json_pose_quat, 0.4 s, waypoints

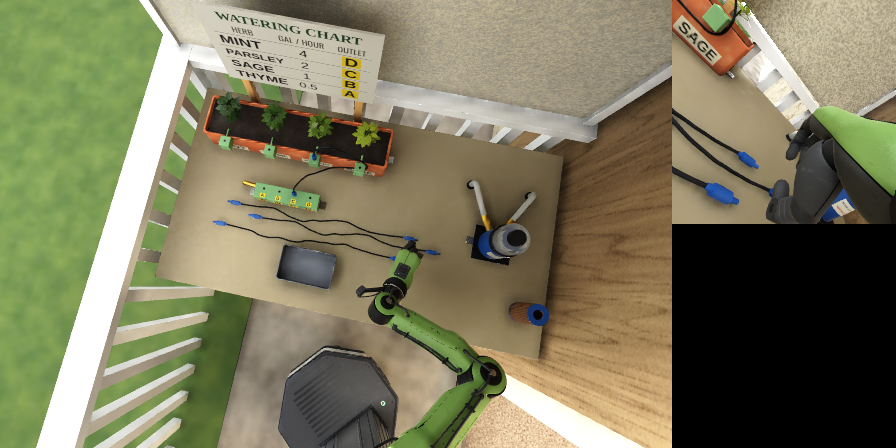R 383 -548 76, -6 -45 -89, 53 -77 35, 16, tips 17 25 106, 17 68 108, 6 44 74, -10 41 66. Base. Camera 439 -331 1234, 13 -8 -99, -59 -81 -1
{"arm": {"position": [0.383, -0.548, 0.076], "rotation": [0.215, 0.937, 0.259, -0.092], "gripper": 0.016, "thumb": [0.017, 0.025, 0.106], "index": [0.017, 0.068, 0.108], "middle": [0.006, 0.044, 0.074], "ring": [-0.010, 0.041, 0.066]}, "base": [0.000, 0.000, 0.000]}

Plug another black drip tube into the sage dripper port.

{"arm": {"position": [0.343, -0.617, 0.064], "rotation": [0.179, 0.879, 0.297, -0.328], "gripper": 0.015, "thumb": [0.017, 0.026, 0.106], "index": [0.017, 0.068, 0.107]}}
